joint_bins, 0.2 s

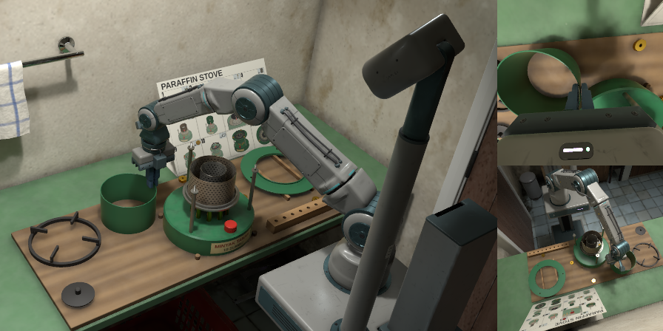R joints -24 55 -4 72 4 53 17, 653 232 109, 0 0 -100, 3 -100 0, 5. Torso joints 574. Base. Camera -630 977 1253, 62 -53 -58, -58 -81 12

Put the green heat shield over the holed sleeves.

128 128 128 128 128 128 128 0 128 128 128 128
